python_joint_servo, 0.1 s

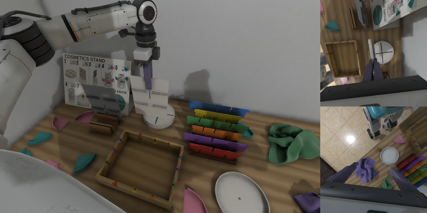R joints 111 70 -77 126 -63 111 -82, 310 -290 344, 0 0 -100, 58 81 0, 128. L joints 101 44 -94 76 97 -96 -44, 544 296 251, -1 -1 -100, 97 23 -1, 4. Torso joints 391. Base. Camera 143 38 585, 64 33 -69, 46 -89 0
right.servo_j([1.945, 1.220, -1.346, 2.200, -1.105, 1.945, -1.436])
right.gripper.move(0.128)
left.servo_j([1.757, 0.764, -1.635, 1.325, 1.699, -1.670, -0.772])
left.gripper.move(0.004)
torso.move(0.391)
base.move(0.000, 0.000, 0.000)

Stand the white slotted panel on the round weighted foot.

right.servo_j([1.945, 1.222, -1.345, 2.200, -1.104, 1.945, -1.436])
left.servo_j([1.727, 0.624, -1.640, 1.090, 1.679, -1.645, -0.870])
left.gripper.move(0.000)
